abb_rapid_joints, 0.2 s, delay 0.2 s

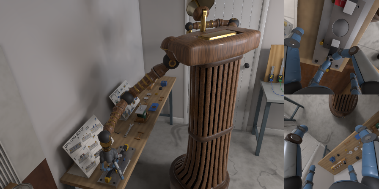R joints 62 104 -78 131 109 -90 25, 498 -229 531, 0 0 -100, 71 71 -1, 195, tips 0 -110 179, 109 0 179, 0 109 179, -109 0 179. L joints 65 54 86 76 -54 -85 -33, -98 870 76, 0 0 -100, 32 -95 0, 16, tips 0 17 163, 121 0 174, 1 -18 164, -121 0 175. Torso joints 527. Base. Camera -1193 1049 1195, 82 -35 -46, -43 -90 -8
T_ROB_R: MoveAbsJ [62.4,104.2,-77.7,130.7,108.7,-90.0,24.9], vmax, fine, tool0;
T_ROB_R: g_MoveTo 195.4;
T_ROB_R: Set_thumb [0.0,-109.6,178.9];
T_ROB_R: Set_index [109.4,0.0,179.0];
T_ROB_R: Set_middle [0.0,109.4,179.0];
T_ROB_R: Set_ring [-109.4,0.0,179.0];
T_ROB_L: MoveAbsJ [64.7,53.6,86.0,75.9,-53.7,-84.8,-32.6], vmax, fine, tool0;
T_ROB_L: g_MoveTo 15.7;
T_ROB_L: Set_thumb [0.0,17.5,163.3];
T_ROB_L: Set_index [121.1,0.0,174.3];
T_ROB_L: Set_middle [0.9,-17.8,163.5];
T_ROB_L: Set_ring [-120.7,0.2,174.9];
Set_torso [526.9];
Set_base [0.0,0.0,0.0];

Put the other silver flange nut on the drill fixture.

T_ROB_R: MoveAbsJ [62.3,104.2,-77.7,130.7,108.7,-90.0,24.9], vmax, fine, tool0;
T_ROB_L: MoveAbsJ [65.0,53.2,86.0,75.4,-53.0,-84.5,-33.5], vmax, fine, tool0;
T_ROB_L: g_MoveTo 0.0;
T_ROB_L: Set_thumb [0.0,13.6,160.6];
T_ROB_L: Set_index [120.8,0.0,174.4];
T_ROB_L: Set_middle [0.3,-11.9,158.8];
T_ROB_L: Set_ring [-120.6,0.2,175.0];
Set_base [0.1,0.0,0.0];
